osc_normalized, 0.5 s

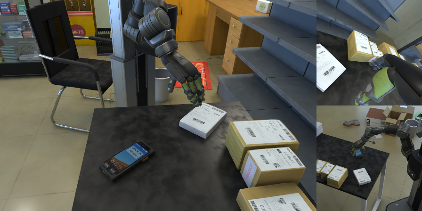R 438 -359 925, 0 -3 -100, 100 2 -1, 83, tips 16 -2 113, 25 100 110, 7 102 114, -11 102 110, -29 98 91. Camera 726 -867 1268, -51 66 -55, 79 61 1

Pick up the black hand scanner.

[-0.214, -0.581, -0.265, -0.069, -0.003, 0.031, -1.00, 0.000, 0.000, 0.000, 0.000, 0.000, 0.000, 0.000, 0.000, 0.000, 0.000, 0.000, 0.000, 0.000, 0.000, 0.000]
